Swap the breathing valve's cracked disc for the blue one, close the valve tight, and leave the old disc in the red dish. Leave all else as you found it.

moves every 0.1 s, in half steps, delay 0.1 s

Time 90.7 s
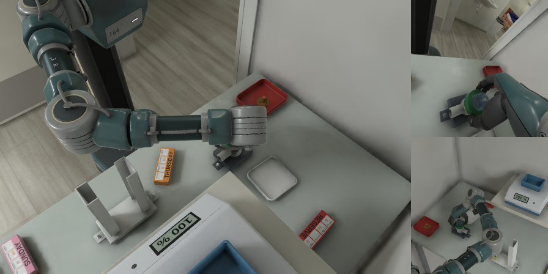C554 R515664366500600500512500599054t515512624i524581626m506581626r490540566l479539559e436615343

R500500500498590500500t502527495i498488499m500488497r500500497l500500497
R500500502500600500500t503534492i498482498m500483496
R502498502500600500500r500500497
R504498502500592500500t503534491i498479496m500481495r500500497l501501498
R504498502500584498500t502532492i498481497m500482496l501501498e468432496
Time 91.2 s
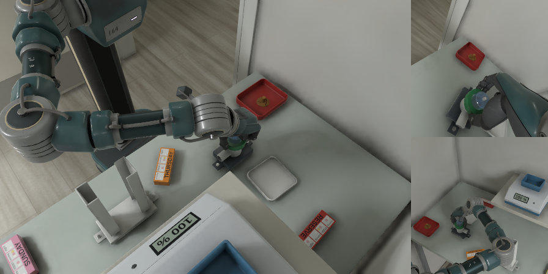C554 R515664365499600499579501562051t516515624i524581626m506581625r490540562l479539556e419612337

R504498502500578498500t501530493i498483497m500485496r500500497l501501498
R502498502500576500500t501528494i498486498m500488497l500500498e496450504
R502500500500576500500t501525495i498488498m499489497r500501497l500500498e502502500
R502500500500580500500t501522496i498490499m500491498l500500498e506540496
R502500500500590500500t501521497i499491499l500501498
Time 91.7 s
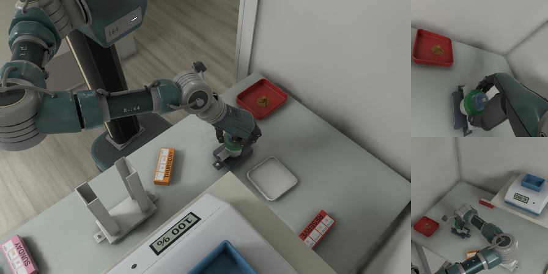C554 R515665366499600500600501499052t515513624i524580625m506579625r490541558l479540553e415601336

R502500498500600500500t501520497m500492499r499501498
R504500500498604500500t501521497
R502500500498606500500t501523496r500501499l500501499
R502500500498608500500t502525496i498491499m500491498r500502499e588494532
R502500500500608500500
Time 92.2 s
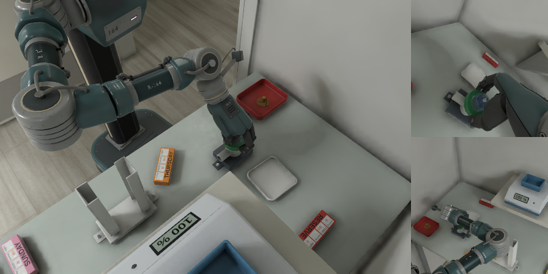C554 R515664366500600501563500422052t514512624i524579625m506579625r490542556l478542551e428606339

R502500500500608502500t504525496i499491499e591490547
R500500502500606502500t505525496e588462554
R500500502500606502500e584438562
R500500502500606502500e574450561
R500500502500608502500t507525496i499490499e566472559
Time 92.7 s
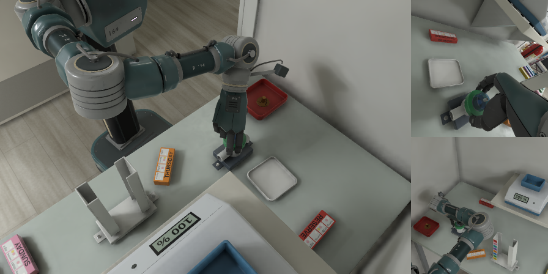C554 R515665365501600500475500403052t512513624i524579625m506579625r490543556l478542551e449598351

R500500504502602502500e554470556
R502500504502584502500t508526496m500490498e541480545
R502500504502560502500e526492530
R502500502502532502500
Ri498487498m500488497
